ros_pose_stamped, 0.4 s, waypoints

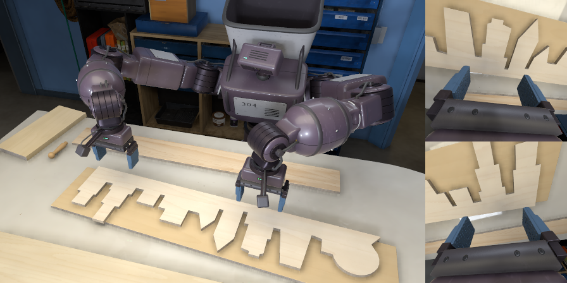R 724 -341 1118, 0 -1 -100, -9 -100 1, 94. L 781 72 1119, 0 0 -100, -9 -100 0, 92. Camera 1385 101 1746, -77 -19 -61, -24 97 0
right_pose: {position: {x: 0.7240, y: -0.3412, z: 1.1180}, orientation: {x: 0.999, y: -0.047, z: 0.001, w: 0.004}}
right_gripper: {position: 0.0935}
left_pose: {position: {x: 0.7813, y: 0.0720, z: 1.1191}, orientation: {x: 0.999, y: -0.045, z: 0.003, w: 0.002}}
left_gripper: {position: 0.0918}

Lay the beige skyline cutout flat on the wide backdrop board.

right_pose: {position: {x: 0.7161, y: -0.3420, z: 1.1215}, orientation: {x: 0.999, y: -0.047, z: -0.002, w: 0.004}}
left_pose: {position: {x: 0.7736, y: 0.0722, z: 1.1227}, orientation: {x: 0.999, y: -0.045, z: 0.000, w: 0.002}}
left_gripper: {position: 0.0940}
